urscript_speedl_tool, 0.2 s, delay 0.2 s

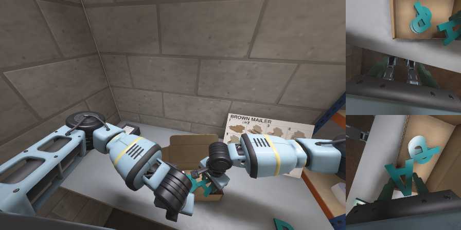R 160 548 239, 1 100 1, -51 0 86, 48. L 8 507 143, 3 99 12, 98 -1 -21, 78. Base. Camera 659, 0 58 81, 100 0 0

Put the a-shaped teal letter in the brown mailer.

speedl(in_tool([0.042, 0.115, 0.005, -0.02, 0.03, -0.27]), a=5) # right
rq_move(156) # right
speedl(in_tool([0.000, 0.000, 0.000, 0.00, 0.00, 0.00]), a=5) # left
rq_move(73) # left
set_base([0.000, 0.000, 0.00])
